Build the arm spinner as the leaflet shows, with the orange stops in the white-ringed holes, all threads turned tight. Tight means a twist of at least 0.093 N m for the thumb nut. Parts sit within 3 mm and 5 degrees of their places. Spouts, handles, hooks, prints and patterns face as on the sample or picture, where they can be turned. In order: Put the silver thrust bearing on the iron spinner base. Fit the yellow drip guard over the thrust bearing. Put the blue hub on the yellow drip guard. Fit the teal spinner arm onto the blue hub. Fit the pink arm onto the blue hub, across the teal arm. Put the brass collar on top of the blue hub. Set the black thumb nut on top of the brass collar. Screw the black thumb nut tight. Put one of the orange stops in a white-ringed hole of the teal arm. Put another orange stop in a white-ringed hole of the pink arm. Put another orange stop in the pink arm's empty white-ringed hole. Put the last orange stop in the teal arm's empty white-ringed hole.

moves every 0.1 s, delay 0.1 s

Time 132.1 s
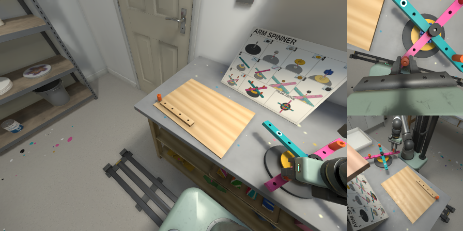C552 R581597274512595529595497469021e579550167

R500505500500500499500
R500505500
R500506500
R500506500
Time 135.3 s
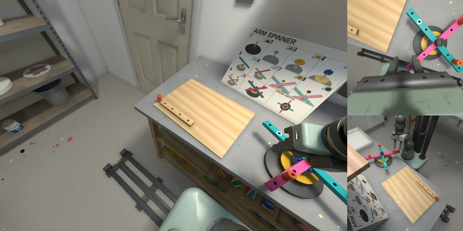C552 R569580286508596528597500474037e579540179

R460507538501495500500e489476539
R461509539501495500500e486478539
R462510538501495500500e482480540
R461510538501495500500e479481541
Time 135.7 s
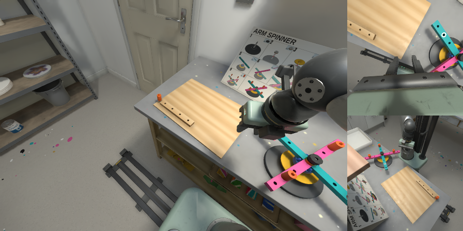C552 R552583303506596529598500481037e574529196

R461509538501496501500e477483541
R461509538501496501500e474486541
R461509538500495500500e471489541
R462509539500495500500
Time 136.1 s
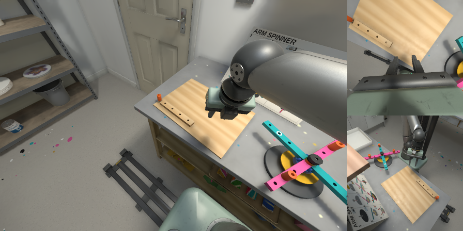C552 R534587319504596529599500488037e563522215

R462510539501495500500
R461509538501495501500
R461509538501495501500
R462509538501495500500
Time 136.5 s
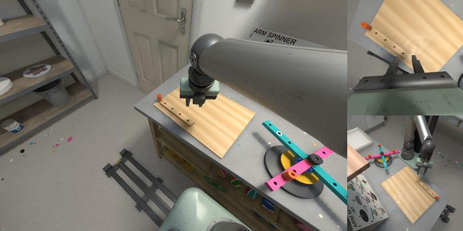C552 R517591336501596529600500496037e548519233

R462509538501495500500
R462509538501496500500
R462510538501496500500
R462511538501495501500
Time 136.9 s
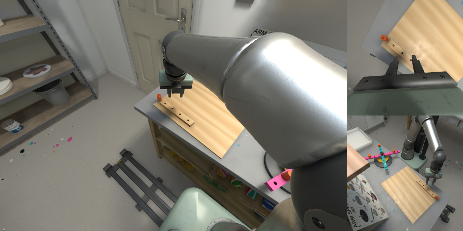C552 R500595353500595530600500502037e532522250

R464514536501495501500e468519535
R466518533501496500500
R475519523501497500500
R488518514
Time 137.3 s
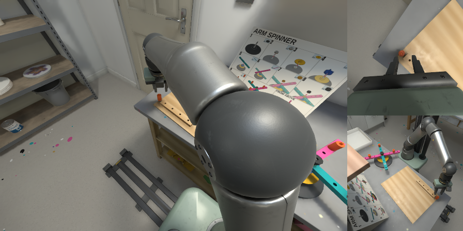C552 R484602368498595530600500509037e518531265

R496510506500499501500
R499503501500499500500
hold
hold
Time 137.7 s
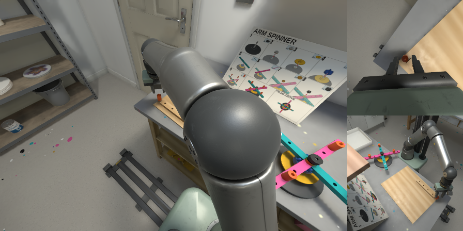C552 R482606371497595530599500511037e515534270

R500508501
R499516501
R499519501
R500517500
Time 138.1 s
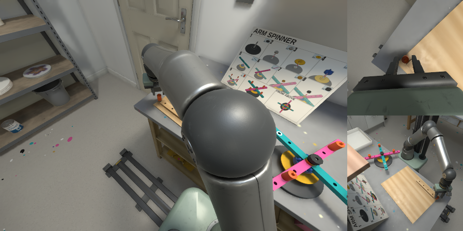C552 R482610371497595530599500511037e515534270

R501515500
R500510500
R500505500
hold
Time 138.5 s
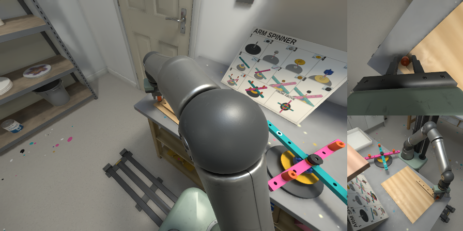C552 R482616371497595530599500511037e514535271

hold
R500500500500500500475
hold
hold
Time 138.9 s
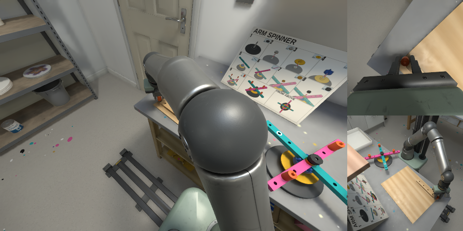C552 R482616371497595530599500511021e514535272

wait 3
R500491500
R503482498
R516478491500501500500
R530478485500503500500
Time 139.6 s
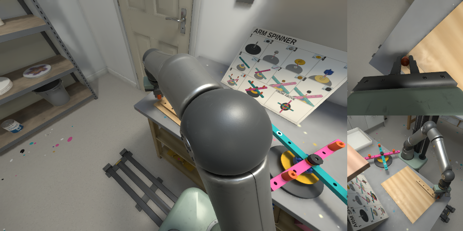C552 R482612371497595530599500511021e515534270

R539482479500504500500
R543488476500504500500
R546491476500503500500
R546492476499503500500
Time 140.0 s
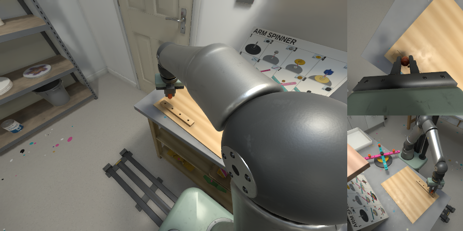C552 R498604362498595531600500506021e525526260

R546493476499504500500
R546493475499504500500
R545493475500504500500
R545493476500504499500
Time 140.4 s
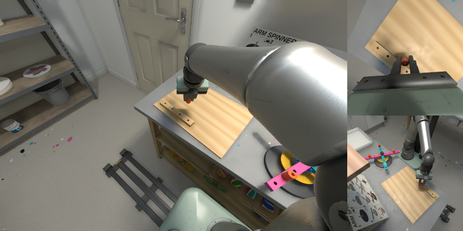C552 R519601351499595531600501500021e537521248

R546493476499504499500
R546493476499504500500
R546493476500504500500
R546493475500503500500e522500472
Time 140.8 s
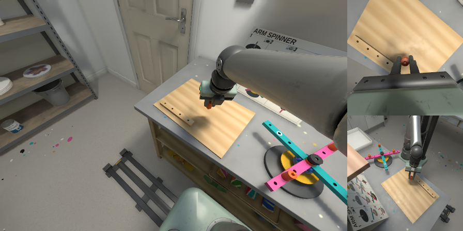C552 R539598340501595530600501494021e547519235

R545493475499503500500
R545493476499504499500
R546493476500504499500
R546493475500504500500
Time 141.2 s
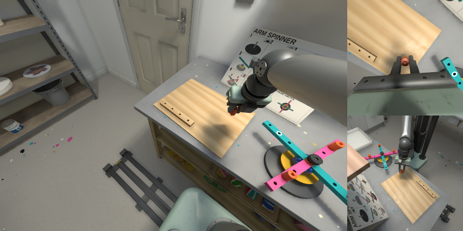C552 R560595329503595530599500489021e556520223

R546493476500504500500e513505477
R545494476500504499500
R545497476500504500500
R542500478499504500500
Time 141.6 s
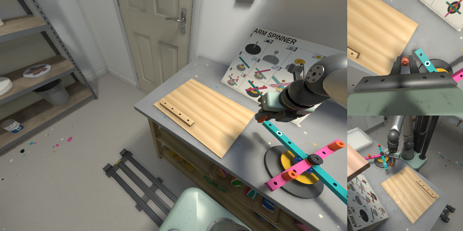C552 R580592318505595530599500483021e561522212

R532505484
R519509490500501499500
R509507495
hold
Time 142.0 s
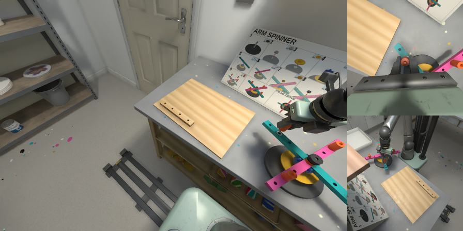C552 R594594310506595530598500479021e562523209

hold
hold
hold
R500502501
R500504501
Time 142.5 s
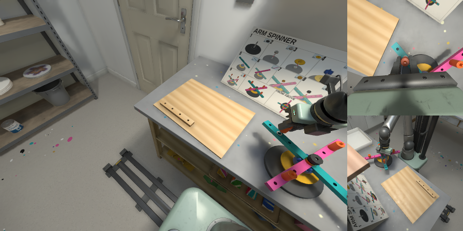C552 R595594310506595530598500479021e562523208

R500504501
R500504500
R499505500498500500500
R499505500497500499500
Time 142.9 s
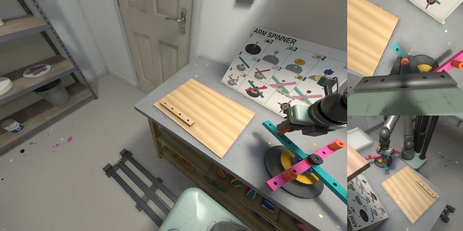C552 R595596310506595530598500479021e562522209

R500505501497500498500
R500505500497500498500
R500506500e501499505
R500506500e502500502
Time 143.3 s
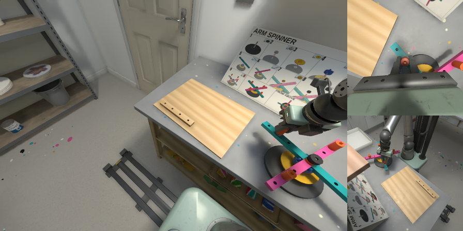C552 R595599311509596525598497479021e560522212

R500505500e501500502
R500505500e500500502
R500505500
R500505500
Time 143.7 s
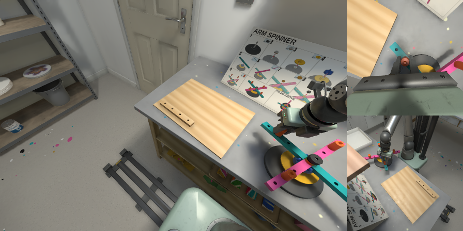C552 R595601311509596525598497479021e561521213

R500504500
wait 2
R500501500
R500498500501500501500
R500495500503500502500
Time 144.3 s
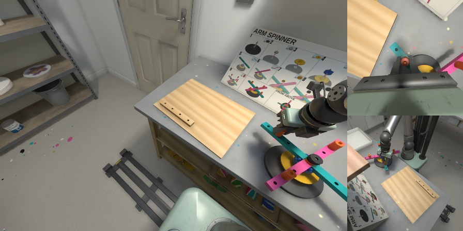C552 R595601311509596525598496479021e561521213

R500494499505500502500
R500496499
hold
hold
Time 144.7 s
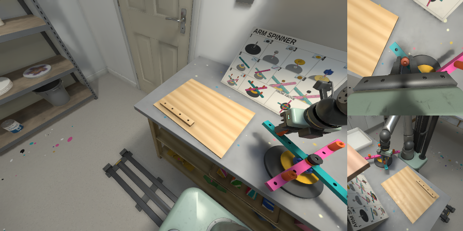C552 R595599310507595530598500479021e562522210

hold
R500500500500500501515
hold
hold
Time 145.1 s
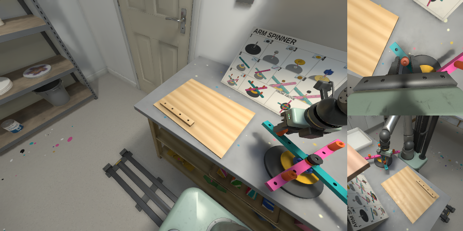C552 R595599310506595530598501479036e562522210

hold
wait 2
R500489500
R500477500500501500500
R501470499500505499500
